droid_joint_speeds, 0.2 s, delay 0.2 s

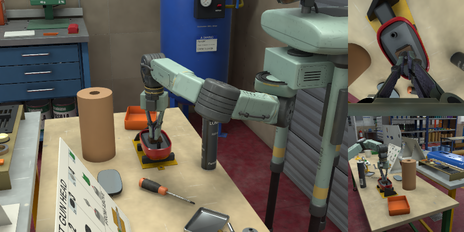R joints -43 109 79 122 68 88 37, 589 -147 95, 0 0 -100, -89 46 0, 7. Torso joints 620. Base. Camera 829 1077 690, -22 -89 -39, -97 24 1

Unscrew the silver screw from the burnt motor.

[0.02, -0.07, -0.02, 0.00, 0.03, 0.06, -1.66, 0.95, 0.003, 0.000, 0.000, 0.00]
